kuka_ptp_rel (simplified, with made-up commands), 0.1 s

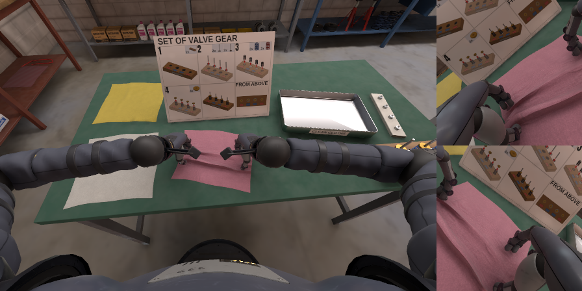R joints 58 42 -85 128 25 -79 82, 442 -78 15, 1 9 -100, 99 12 3, 58, tips 15 6 124, 23 77 125, 6 82 124, -9 40 64, -21 39 58. L joints 58 49 -83 130 26 -75 79, 444 116 16, 2 -9 -100, -99 12 -3, 35, tips 17 -25 123, 22 -74 124, 6 -76 123, -10 -40 62, -21 -39 57. Torso joints 689. Base. Head 0 55. Camera 119 0 540, 58 0 -82, 0 -100 0

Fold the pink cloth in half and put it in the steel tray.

R: PTP_REL {A1 -0.04, A2 0.08, A3 -0.04, A4 0.47, A5 -0.24, A6 -0.32, A7 0.21}
R: GRIP(36.1)
R: SET_thumb({thumb_x -1.0, thumb_y -43.3, thumb_z 9.5})
R: SET_index({index_x 1.3, index_y 22.0, index_z 2.7})
R: SET_middle({middle_x 0.8, middle_y 17.0, middle_z 4.2})
R: SET_little({little_x 0.5, little_y 0.0, little_z 1.9})
L: PTP_REL {A1 -0.05, A2 0.11, A3 -0.02, A4 0.48, A5 -0.25, A6 -0.30, A7 0.21}
L: GRIP(14.9)
L: SET_index({index_x 0.5, index_y 4.2, index_z -0.3})
L: SET_middle({middle_x 0.0, middle_y 4.8, middle_z 1.3})
L: SET_ring({ring_x 0.0, ring_y 0.1, ring_z -1.2})
L: SET_little({little_x 0.5, little_y 0.4, little_z -1.2})
